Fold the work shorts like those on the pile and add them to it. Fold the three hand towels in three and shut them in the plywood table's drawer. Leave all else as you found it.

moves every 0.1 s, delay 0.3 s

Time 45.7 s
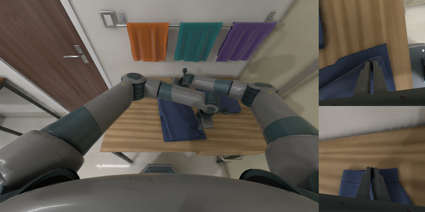C554 R523661419467575558592540500008e606585326 L564656321514599501500501400008e472580334 E500554

R488489498 L473472497
R487489498502500498500 L471475497
R487489498502499498500 L470476497
R487490499502499498500 L470477496
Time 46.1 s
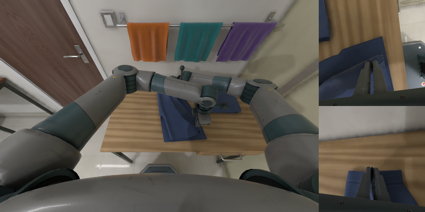C554 R520657419470576558593537500008e604582328 L556644321514599501500501400008e465573338 E500554

R487490499501499497500 L470476497
R487490498501499497500 L471476497
R486490498 L471476497e475483505
R487490498502499498500 L471476497
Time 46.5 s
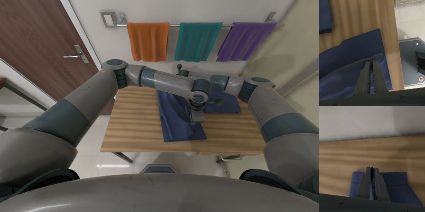C554 R516654419471575559594535501008e602581330 L546636320515599501500501400008e455568341 E500554

R487490499502500498500 L470477497
R486492498502499497500 L467481496
R484493498502499497500 L463484497
R483494498502499497500 L461487496499500499500
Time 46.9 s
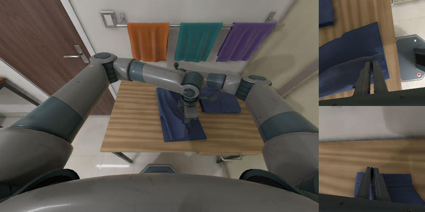C554 R511651419473575560595532503008e599580331 L536628319515599501500501400008e446563342 E500554

R484495499502499497500 L460488496
R483495499502499497500e483497507 L460488496
R484495498502499497500 L460487496500500499500
R484494498502499497500 L460487496
